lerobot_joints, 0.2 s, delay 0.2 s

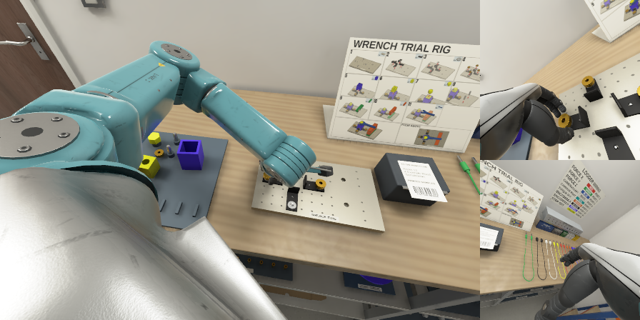R joints 145 50 -124 100 94 -65 46, 537 -279 345, 1 1 -100, 100 0 1, 96, tips 15 -12 123, 21 106 124, 4 106 125. L joints 81 49 -103 128 43 -109 142, 394 280 41, 3 4 -100, -49 -87 -5, 32, tips 15 -23 124, 23 -70 125, 6 -70 125. Torso joints 345. Base. Head 50 50. Camera 105 59 517, 42 49 -76, 76 -65 0
{"right_j1.pos": 144.7, "right_j2.pos": 50.3, "right_j3.pos": -123.6, "right_j4.pos": 99.5, "right_j5.pos": 94.0, "right_j6.pos": -64.6, "right_j7.pos": 46.4, "right_grip.pos": 100, "right_thumb_x.pos": 15.0, "right_thumb_y.pos": -12.0, "right_thumb_z.pos": 123.1, "right_index_x.pos": 21.2, "right_index_y.pos": 105.6, "right_index_z.pos": 124.2, "right_middle_x.pos": 4.1, "right_middle_y.pos": 106.3, "right_middle_z.pos": 125.3, "left_j1.pos": 80.8, "left_j2.pos": 49.4, "left_j3.pos": -103.3, "left_j4.pos": 128.1, "left_j5.pos": 42.8, "left_j6.pos": -109.4, "left_j7.pos": 142.0, "left_grip.pos": 33, "left_thumb_x.pos": 15.5, "left_thumb_y.pos": -23.5, "left_thumb_z.pos": 124.3, "left_index_x.pos": 23.5, "left_index_y.pos": -70.5, "left_index_z.pos": 125.0, "left_middle_x.pos": 6.4, "left_middle_y.pos": -70.2, "left_middle_z.pos": 125.0, "t1.pos": 345.2, "forward.pos": 0.0, "left.pos": 0.0, "turn_left.pos": 0.0, "pan.pos": 49.7, "tilt.pos": 49.7}

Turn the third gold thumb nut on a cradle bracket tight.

{"right_j1.pos": 144.6, "right_j2.pos": 50.3, "right_j3.pos": -123.6, "right_j4.pos": 99.5, "right_j5.pos": 94.0, "right_j6.pos": -64.6, "right_j7.pos": 46.4, "right_grip.pos": 100, "right_thumb_x.pos": 15.0, "right_thumb_y.pos": -12.0, "right_thumb_z.pos": 123.1, "right_index_x.pos": 21.2, "right_index_y.pos": 105.6, "right_index_z.pos": 124.3, "right_middle_x.pos": 4.0, "right_middle_y.pos": 106.3, "right_middle_z.pos": 125.3, "left_j1.pos": 81.1, "left_j2.pos": 50.4, "left_j3.pos": -104.3, "left_j4.pos": 129.4, "left_j5.pos": 40.6, "left_j6.pos": -107.7, "left_j7.pos": 139.4, "left_grip.pos": 22, "left_thumb_x.pos": 15.5, "left_thumb_y.pos": -28.4, "left_thumb_z.pos": 124.3, "left_index_x.pos": 23.5, "left_index_y.pos": -66.0, "left_index_z.pos": 125.1, "left_middle_x.pos": 6.4, "left_middle_y.pos": -63.7, "left_middle_z.pos": 125.0, "t1.pos": 345.2, "forward.pos": 0.0, "left.pos": -0.2, "turn_left.pos": 0.0, "pan.pos": 49.6, "tilt.pos": 49.6}
